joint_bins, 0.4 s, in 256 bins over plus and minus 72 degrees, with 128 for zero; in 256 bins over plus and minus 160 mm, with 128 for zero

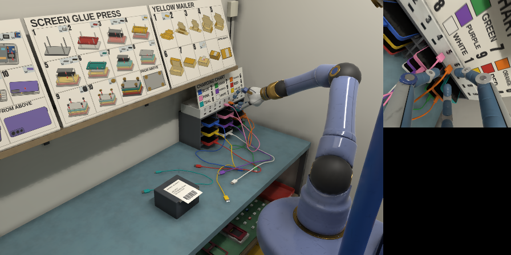R joints 77 48 44 87 51 23 -37, 629 -386 191, 88 3 -47, 24 -89 39, 34, tips 0 -25 147, 21 12 147, -21 13 147. Torso joints 459. Base. Camera -130 816 759, 59 -67 -45, -75 -66 0

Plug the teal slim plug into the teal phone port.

138 108 128 146 126 134 130 38 128 133 127 125 126 127 132 125 127 128 128 128 128
